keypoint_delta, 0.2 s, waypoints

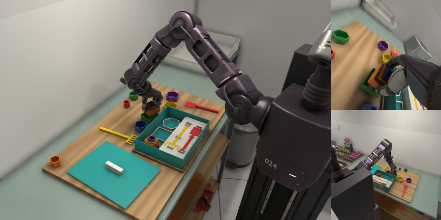R -27 686 979, 0 100 1, 72 0 69, 49, tips 12 9 104, 20 70 105, 5 70 105, -9 35 47, -18 35 43. Base. Camera 773, 3 58 81, 100 -5 0

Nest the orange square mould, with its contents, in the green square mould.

R500503501511499509491499489t501513499i500494499m499493499r501499501l500500500 B500500500
